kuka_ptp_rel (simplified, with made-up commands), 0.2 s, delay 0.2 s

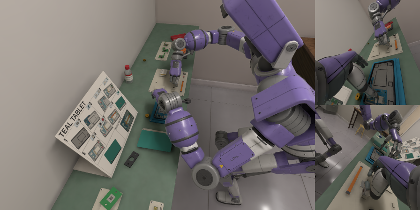R joints 100 66 -69 100 114 -69 -66, 476 -227 22, -1 4 -100, -1 100 4, 9, tips 17 30 107, 18 64 108, 6 44 74, -10 40 66. L joints 73 26 -35 115 54 -73 -4, 522 -7 59, 14 -22 -97, -51 82 -26, 83, tips 15 2 125, 21 -95 126, 4 -96 125, -12 -96 122. Torso joints 253. Base. Camera 385 618 714, 17 -67 -72, -97 -22 -2

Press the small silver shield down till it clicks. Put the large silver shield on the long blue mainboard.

L: PTP_REL {A1 0.00, A2 -0.04, A3 -0.04, A4 -0.01, A5 -0.06, A6 0.01, A7 0.02}
L: GRIP(83.0)
